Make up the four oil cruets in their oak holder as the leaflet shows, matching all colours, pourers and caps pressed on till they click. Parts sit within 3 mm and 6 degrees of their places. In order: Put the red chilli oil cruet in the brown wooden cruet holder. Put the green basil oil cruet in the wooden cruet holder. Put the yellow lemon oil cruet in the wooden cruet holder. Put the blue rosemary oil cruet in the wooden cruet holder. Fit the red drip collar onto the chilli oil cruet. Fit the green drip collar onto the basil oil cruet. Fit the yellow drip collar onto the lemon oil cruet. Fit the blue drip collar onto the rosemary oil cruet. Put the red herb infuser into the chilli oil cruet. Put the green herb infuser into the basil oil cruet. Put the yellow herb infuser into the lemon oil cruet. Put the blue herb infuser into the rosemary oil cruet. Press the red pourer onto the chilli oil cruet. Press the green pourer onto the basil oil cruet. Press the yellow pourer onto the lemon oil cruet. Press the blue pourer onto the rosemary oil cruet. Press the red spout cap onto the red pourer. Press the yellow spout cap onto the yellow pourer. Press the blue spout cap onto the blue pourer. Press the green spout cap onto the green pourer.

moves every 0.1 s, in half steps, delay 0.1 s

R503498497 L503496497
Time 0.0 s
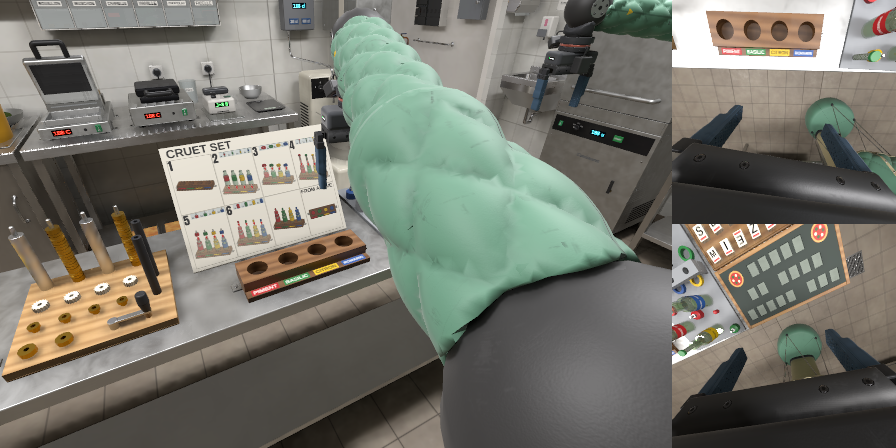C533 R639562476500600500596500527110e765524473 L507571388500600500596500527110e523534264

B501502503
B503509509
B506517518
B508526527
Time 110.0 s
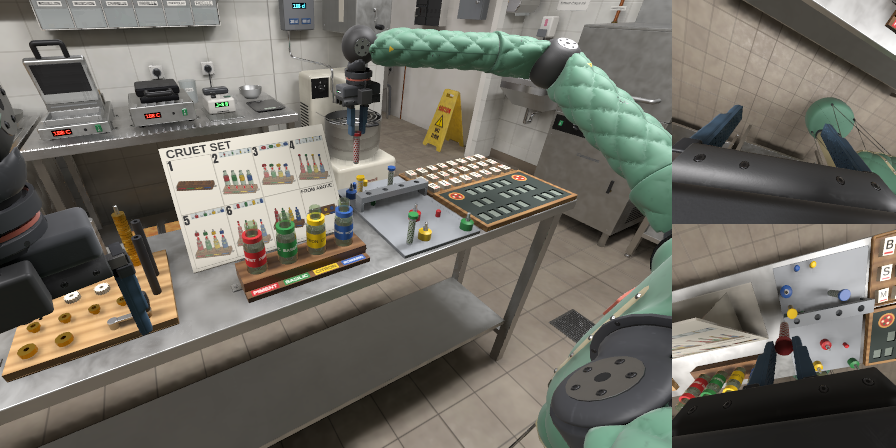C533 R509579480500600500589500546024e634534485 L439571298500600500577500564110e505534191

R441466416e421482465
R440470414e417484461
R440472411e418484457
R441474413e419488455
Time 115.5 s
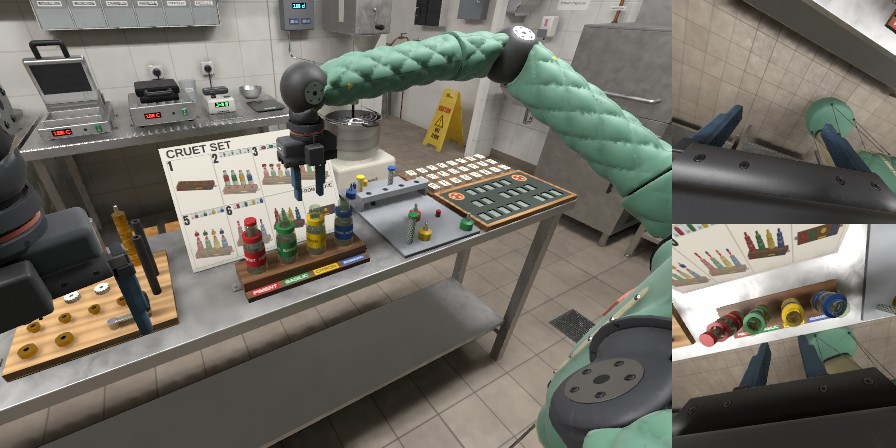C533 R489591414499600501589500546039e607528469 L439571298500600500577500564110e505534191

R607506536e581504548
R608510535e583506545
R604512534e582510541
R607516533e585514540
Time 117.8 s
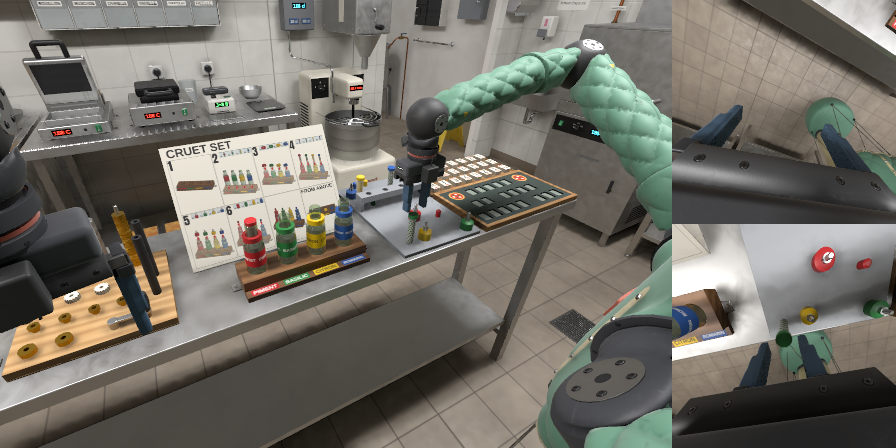C533 R547611434500600500589500546039e658538491 L439571298500600500577500564110e505534191

R503508500
R501518499
R501522499
R503520500
R503514500
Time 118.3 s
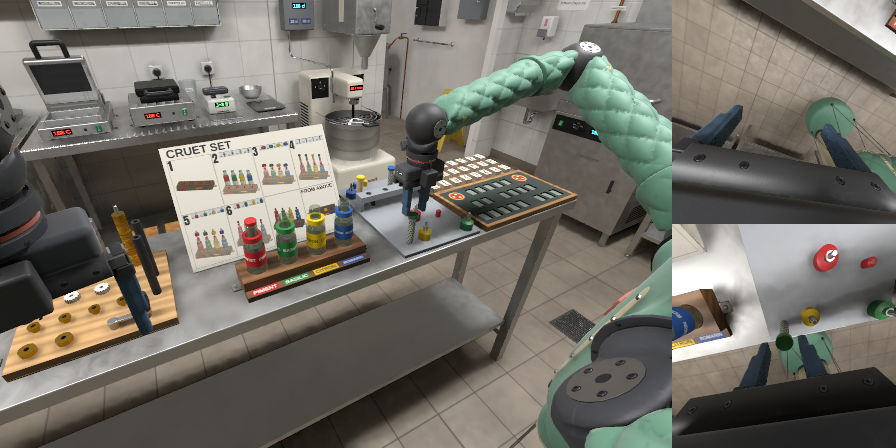C533 R546615434500600500589500546039e657540492 L439571298500600500577500564110e504534191

R504508498
hold
R503498500
R501496501499500501461
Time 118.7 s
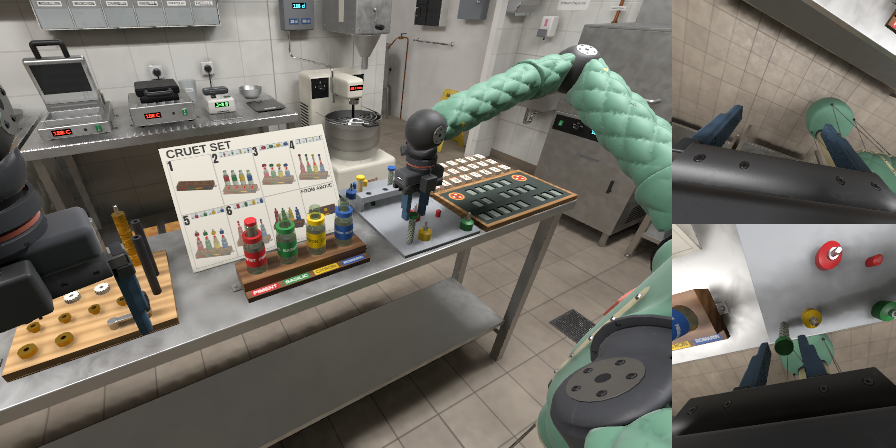C533 R547617434500600500589500546039e656541492 L439571298500600500577500564110e505534191

hold
hold
hold
hold
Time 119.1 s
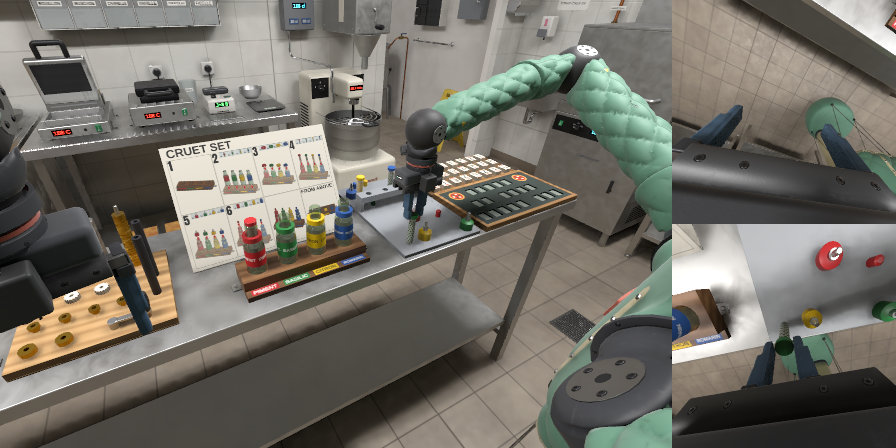C533 R546617434500600500589500546024e657541493 L439571298500600500577500564110e505534191

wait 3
R503486500
R501468499
R496440496e492472488
R487420494e488460481
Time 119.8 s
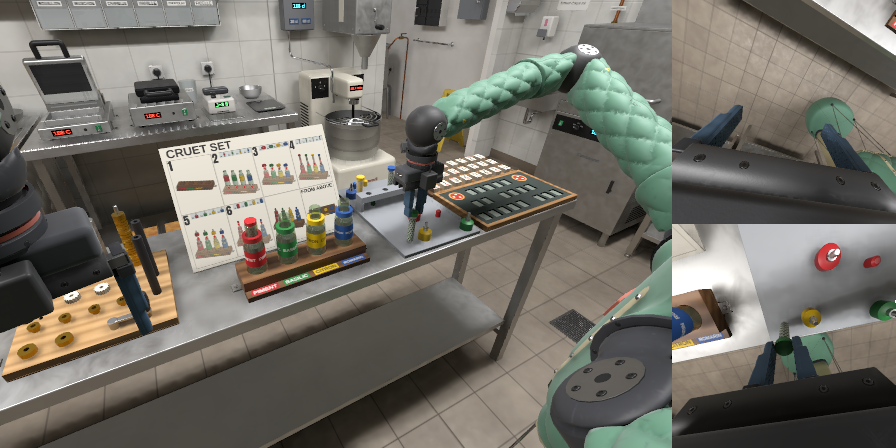C533 R546613434500600500589500546024e657538491 L439571298500600500577500564110e505534191

R471408490
R457406486
R441410482e437460471
R431418479e427462467
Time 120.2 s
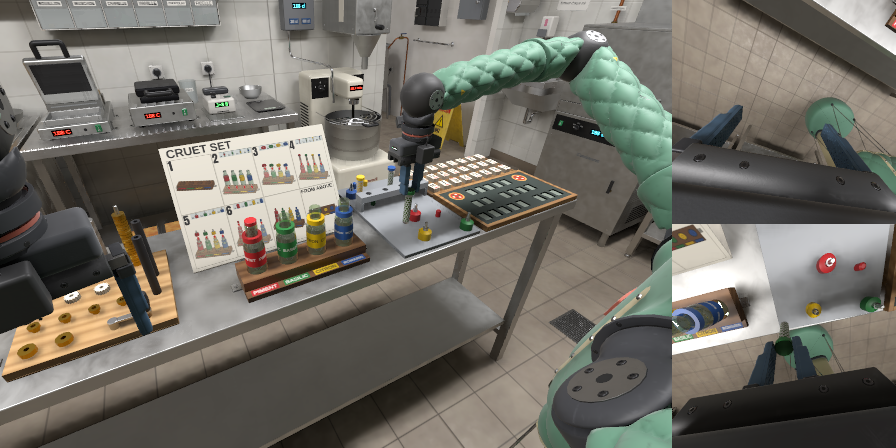C533 R539594431500600500589500546024e650529486 L439571298500600500577500564110e504534191

R425428476e419468465
R418436475e413474463
R413444474e407478460
R412452473e406484459
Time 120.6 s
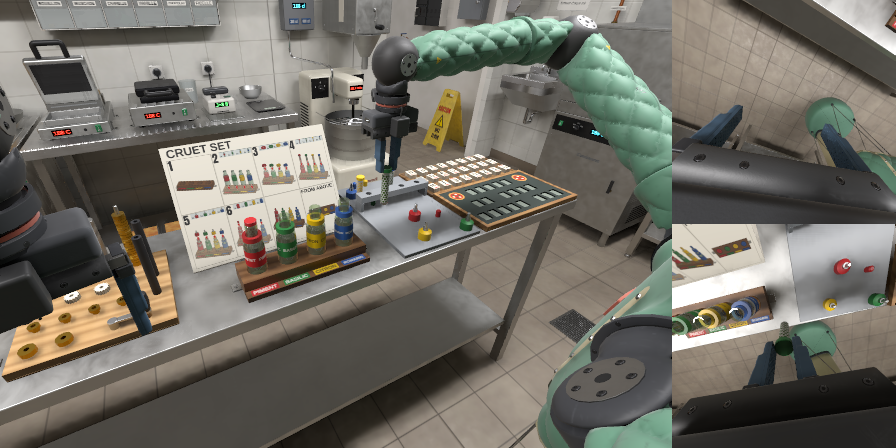C533 R521580426500600500589500546024e634522479 L439571298500600500577500564110e505534191

R408458471e401488455
R406464470e399492451
R405470472e401498449
R403476470e398502446
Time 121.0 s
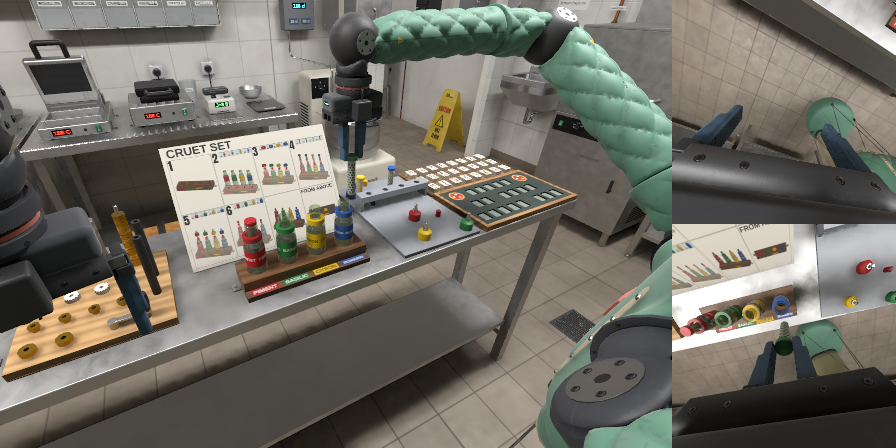C533 R501572420500600500589500546024e616520469 L439571298500600500577500564110e505534191

R402484469e396508442
R403490470
R412502473
R425512476
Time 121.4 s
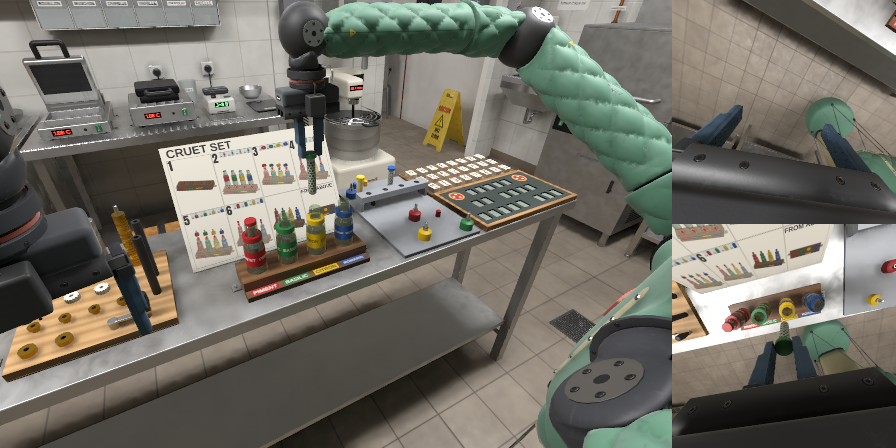C533 R480569414500600500589500546024e597521457 L439571298500600500577500564110e505534191

R451524486
R473530492
R491526498
R501518499
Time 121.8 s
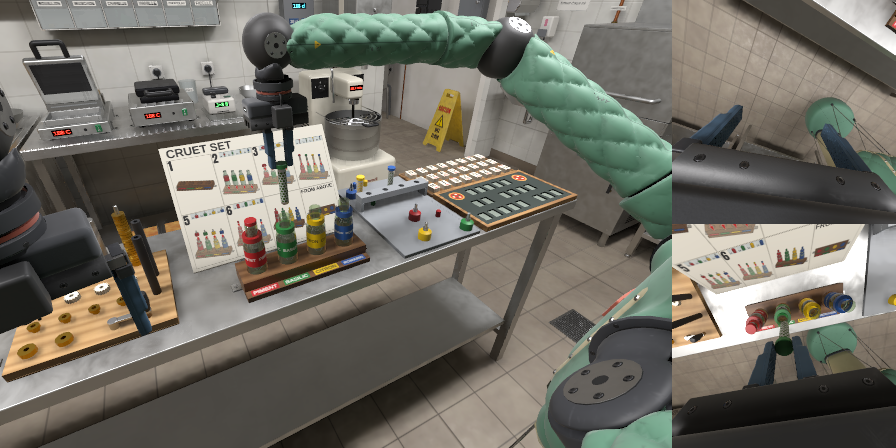C533 R469575411500600500589500546024e590525455 L439571298500600500577500564110e505534191

hold
hold
hold
R503498500
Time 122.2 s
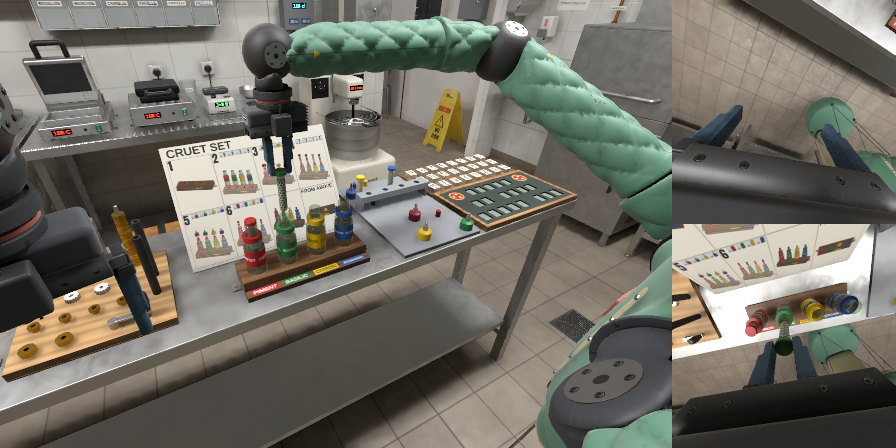C533 R469577411500600500589500546024e589526455 L439571298500600500577500564110e505534191

hold
R503506500e484506491
R503514500
R503522500
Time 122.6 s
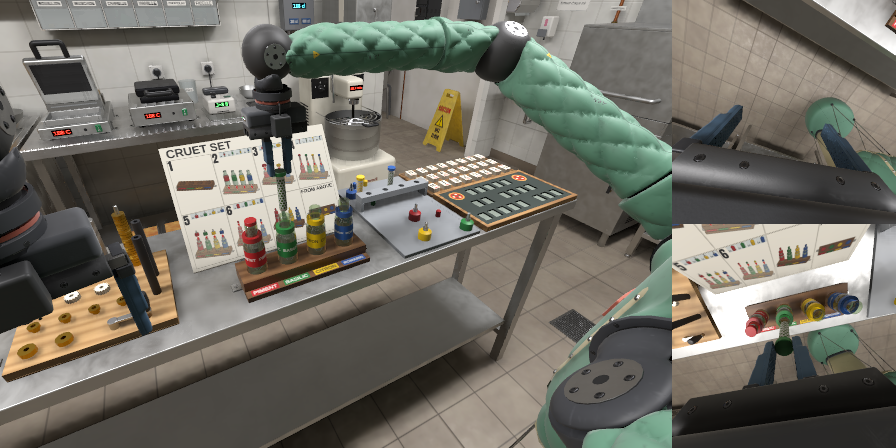C533 R469578411500600500589500546024e589526455 L439571298500600500577500564110e505534191

R503524500
R503514500
hold
hold
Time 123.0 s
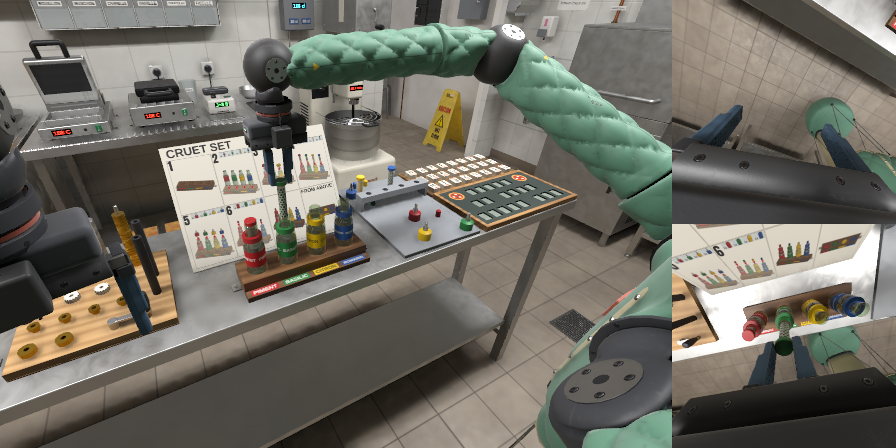C533 R469582411500600500589500546024e589527456 L439571298500600500577500564110e505534191

hold
hold
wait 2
R506496500
hold
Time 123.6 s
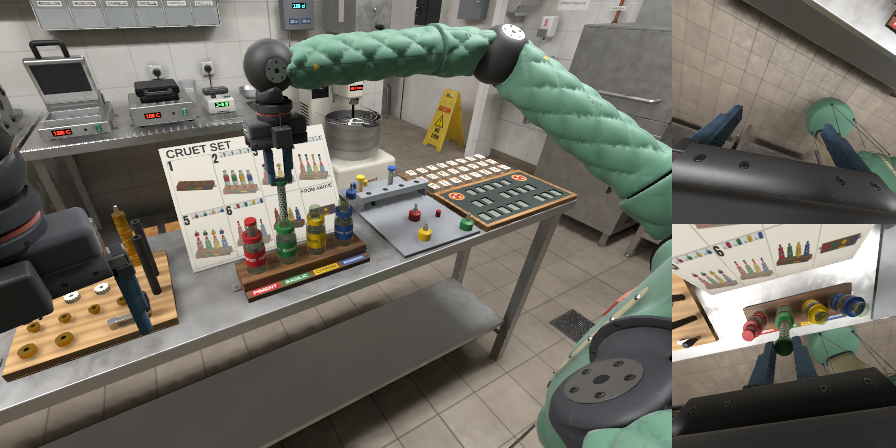C533 R469582411500600500589500546024e589527456 L439571298500600500577500564110e505534191

hold
hold
R503516500
R503536500
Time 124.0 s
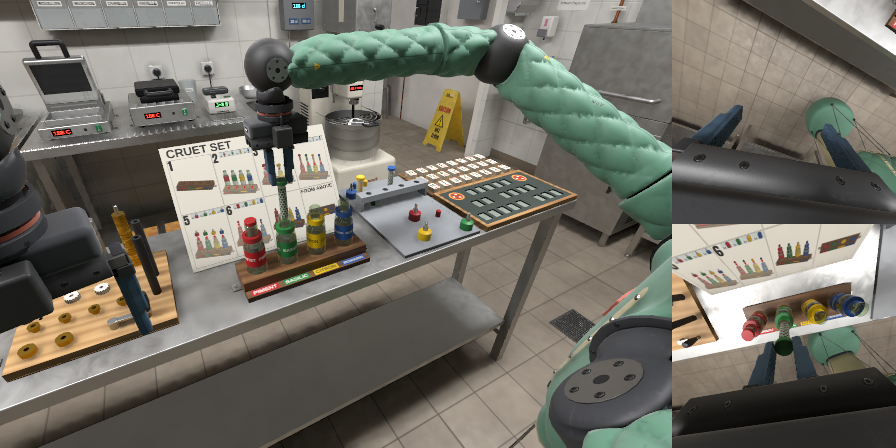C533 R470582411500600500589501546024e589528456 L439571298500600500577500564110e505534191

R503556500
R503562500e479530503
R503558500
R504548498
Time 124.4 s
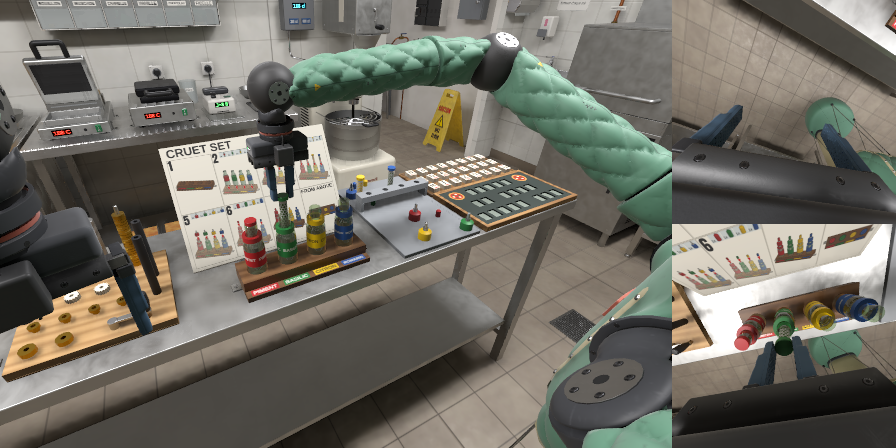C533 R469595411500600500589500546024e588533458 L439571298500600500577500564110e505534191

R503530500
R503516500500502500514
R503504500
R504500498500500500500
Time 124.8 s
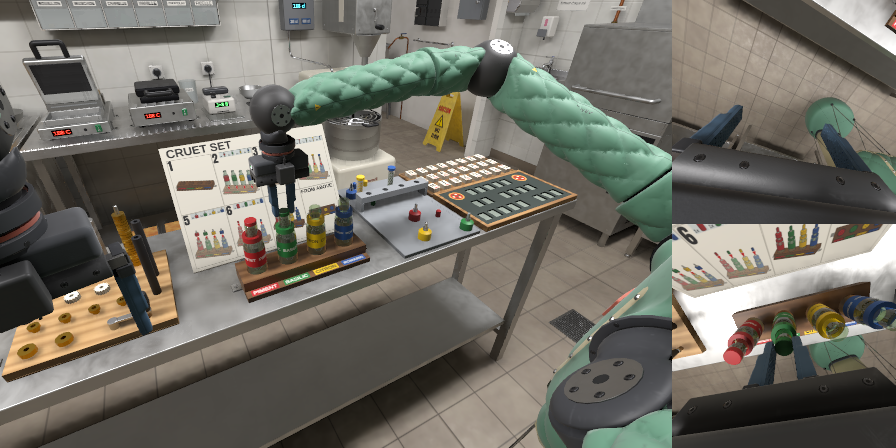C533 R469601411500600500589500545032e587535459 L439571298500600500577500564110e505534191

hold
hold
hold
R503484503
R508472509
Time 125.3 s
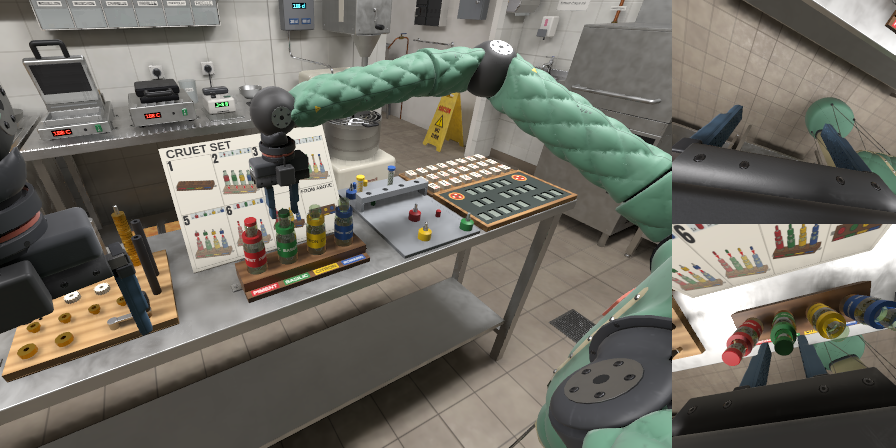C533 R470601411500600500589500546038e587535459 L439571298500600500577500564110e505534191

R520460529
R537454552
R550458574e546490530
R554468583e550494534
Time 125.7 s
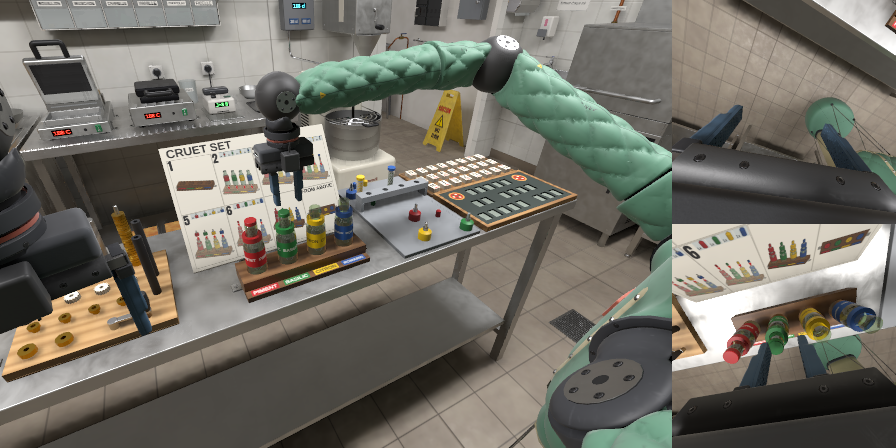C533 R474593418500600500589500546038e596532464 L439571298500600500577500564110e505534191

R556476590e553502539
R559484590e553506539
R558490589
R558492589
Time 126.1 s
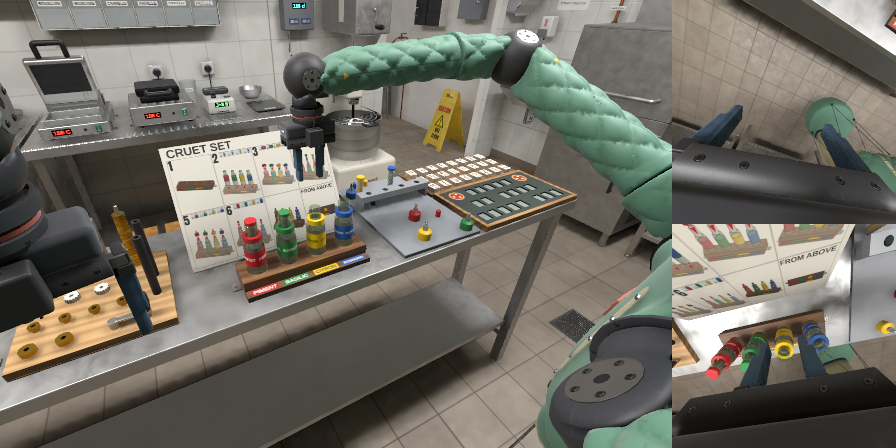C533 R486590437500600500589500546038e610531473 L439571298500600500577500564110e505534191

R559496590
R559500590e553516534
R558504589e551514530
R559508590e553520531
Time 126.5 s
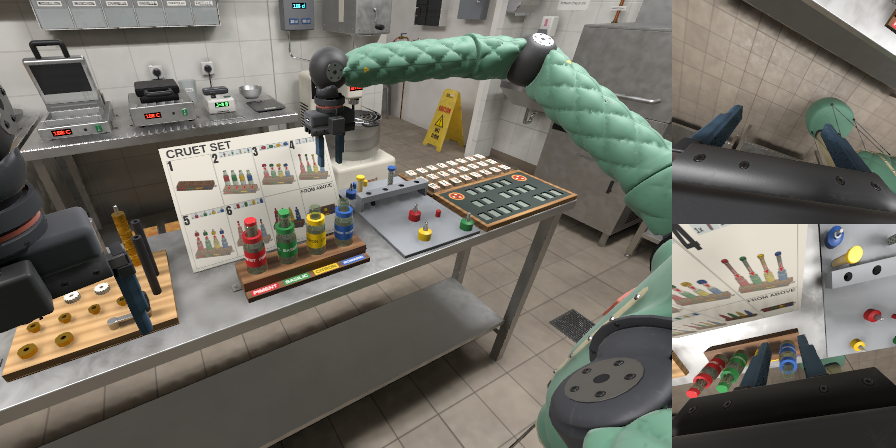C533 R497590457500600500589501546038e625534482 L439571298500600500577500564110e505534191

R558514589e548526530
R556520587e547528528
R556528587e545530527
R553536579e540532525
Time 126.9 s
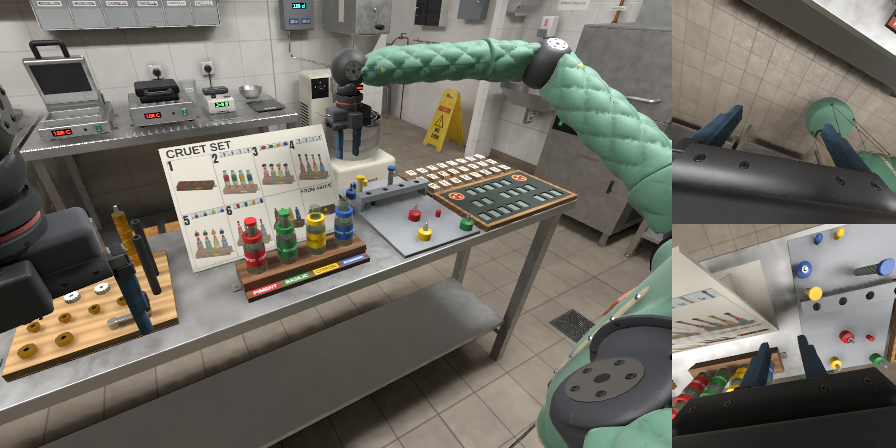C533 R509594475500600499589501546038e637538488 L439571298500600500577500564110e505534191

R545548567
R534554549
R520554529
R509546511
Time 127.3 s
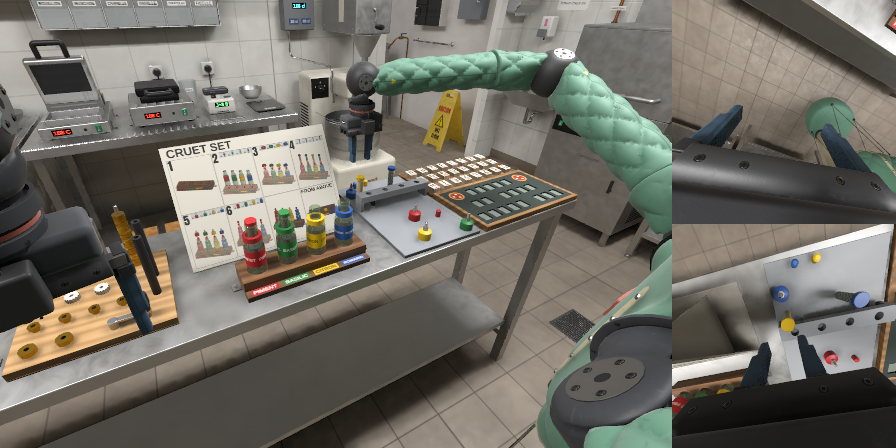C533 R517604488500600500589500546038e644545492 L439571298500600500577500564110e505535191

R503530500
R503520500
R503508500
hold
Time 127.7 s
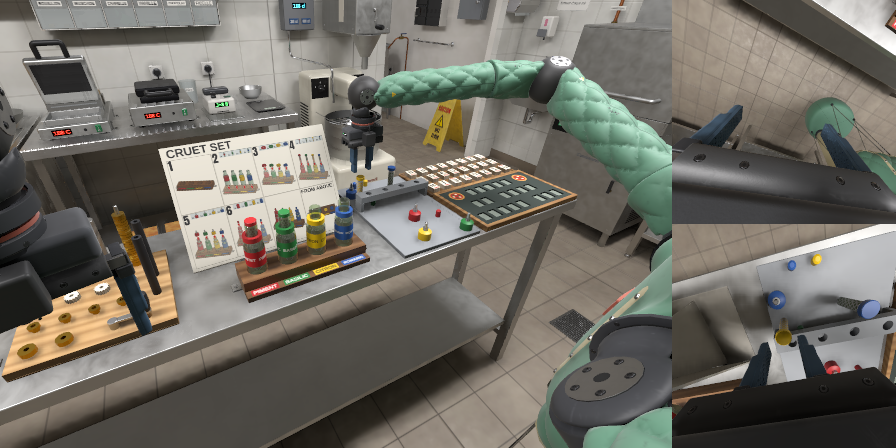C533 R517611489500600500589500546038e644548493 L439571298500600500577500564110e505535191

hold
hold
R501508499
R501518499e484506499
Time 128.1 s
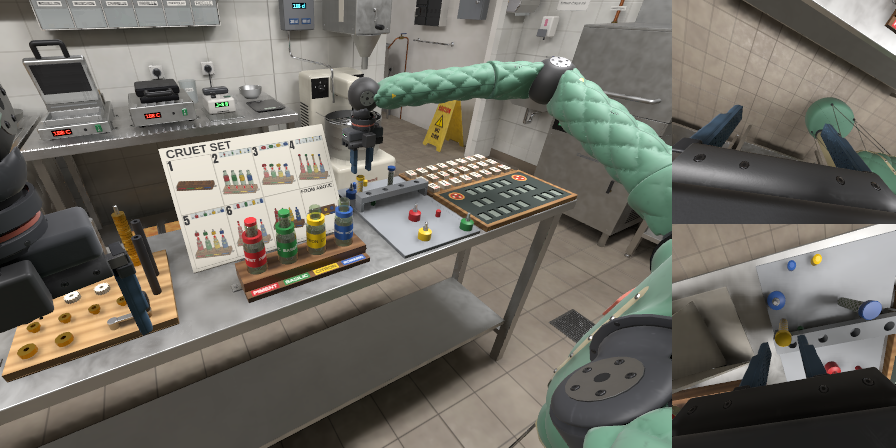C533 R517612489500600500589500546038e644548493 L439571298500600500577500564110e505534191

R503522500
R503518500
R503514500
R503506500
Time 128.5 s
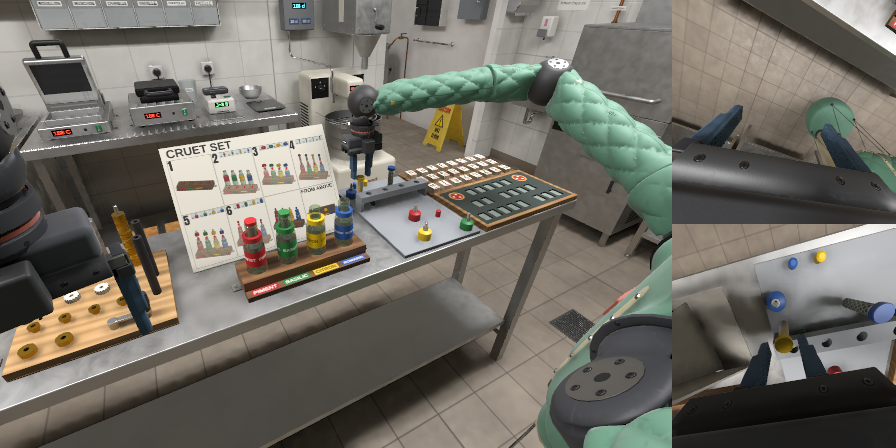C533 R517616489500600500589500546038e644549494 L439571298500600500577500564110e505534191

hold
R504498498500500500462
hold
hold
